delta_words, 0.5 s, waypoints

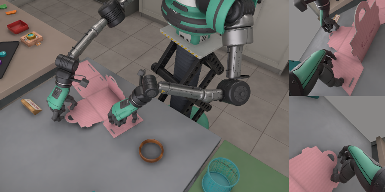R -314 746 591, 10 99 11, -60 15 -78, 22, tips 16 21 107, 17 73 108, 6 44 75, -10 40 66, -21 39 59. L -86 747 557, 0 100 0, 99 0 13, 45, tips 12 -6 123, 15 -89 123, 6 -43 74, -10 -40 67, -21 -39 59. Base. Camera 762, 0 73 68, 100 0 0

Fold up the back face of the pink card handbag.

R right 11 up 2 tipaway 0 open 1t500500500i500500500m500500500r500500500l500500500 L right 2 down 12 tipaway 0 close 1t500501500i500501500m500500500r499500500l500500500 B500500500
